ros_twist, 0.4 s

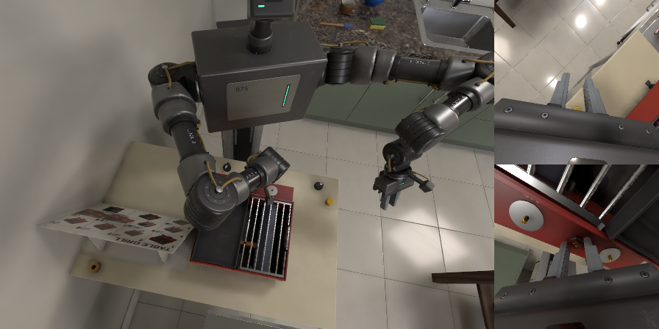R 286 -37 123, -19 -8 -98, 38 -92 0, 25. L 489 361 274, 49 9 -87, 18 -98 0, 25. Base. Camera 613 -175 1027, -42 13 -90, 21 98 5

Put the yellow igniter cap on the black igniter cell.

right_twist: {linear: {x: 0.000, y: 0.000, z: 0.012}, angular: {x: 0.00, y: 0.00, z: 0.00}}
right_gripper: {position: 0.038}
left_twist: {linear: {x: 0.000, y: 0.000, z: 0.000}, angular: {x: 0.00, y: 0.00, z: 0.00}}
left_gripper: {position: 0.025}
cmd_vel: {linear: {x: 0.000, y: 0.000}, angular: {z: 0.000}}
